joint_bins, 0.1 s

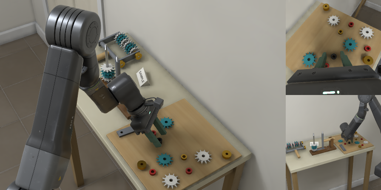R joints -15 48 104 -55 41 -45, 548 -36 34, 15 -52 -84, -96 -29 0, 46. Torso joints 492. Camera -207 -527 1102, 58 43 -70, 59 -80 0

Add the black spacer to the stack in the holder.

128 129 128 128 128 129 106 128
